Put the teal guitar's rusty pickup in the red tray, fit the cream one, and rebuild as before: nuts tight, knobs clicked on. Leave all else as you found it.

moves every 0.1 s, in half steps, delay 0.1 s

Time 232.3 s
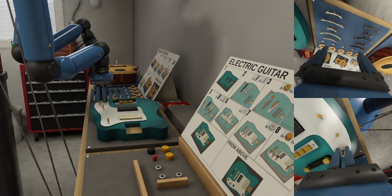C516 R450579513500600500402500521017e418529441 L438550578535593512466500594094e361526523

R500498500500614500500
R500498500500614500500
R500498500500612500500
R500498500500614500500
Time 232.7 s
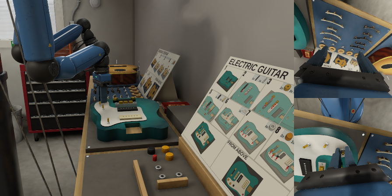C516 R450579513500600500453500589017e418529441 L438550578535593512466500594094e361526523

R500498500500614500500
R500498500500614500500
R500498500500614500500
R500500500500614500500
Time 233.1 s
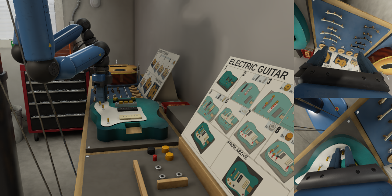C516 R450579513500600500537500593016e418528441 L438550578535593512466500594094e361526523

R500500500500614500500
R500500500500610500500
R500500500500470500500
hold
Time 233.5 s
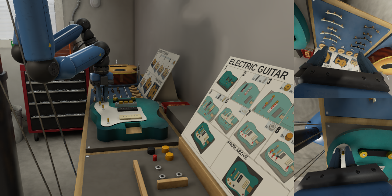C516 R450579513500600500594500534018e418528441 L438550578535593512466500594094e361526523

hold
hold
hold
R500500500500550500500
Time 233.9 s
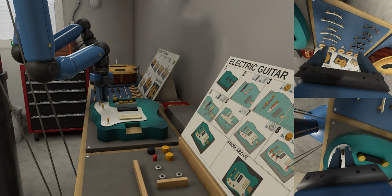C516 R450579513500600500578500563016e418528441 L438550578535593512466500594094e361526523

R500500500500598500500
R500500500500614500500
R500500500500608500500
R500500500500568500500
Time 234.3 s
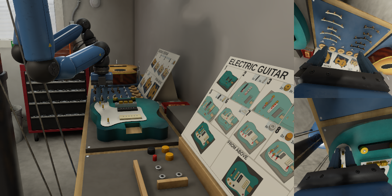C516 R450579513500600500599500511017e418528441 L438550578535593512466500594094e361526523

R500500500500524500500
hold
hold
R500500500500502500511
hold
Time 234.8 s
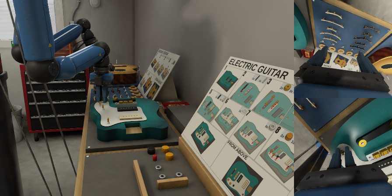C516 R450579513500600500598500481016e418528441 L438550578535593512466500594094e361526523

hold
hold
hold
hold
R499494498
